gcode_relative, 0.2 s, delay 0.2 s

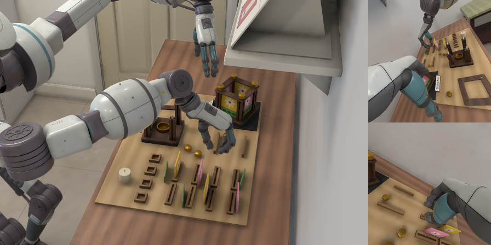R 866 199 102, 3 2 -100, 97 23 4, 16, tips 21 40 153, 34 76 155, 9 76 155. L 652 513 166, 0 -2 -100, -72 70 -1, 119, tips 21 14 152, 30 -130 154, 6 -130 154. Base. Camera 1351 -858 1114, -39 68 -62, 87 49 0

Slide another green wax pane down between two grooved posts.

T1 G91 G1 X37.2 Y-6.4 Z-13.1 A-0.3 B0.0 C-0.4 S15.5
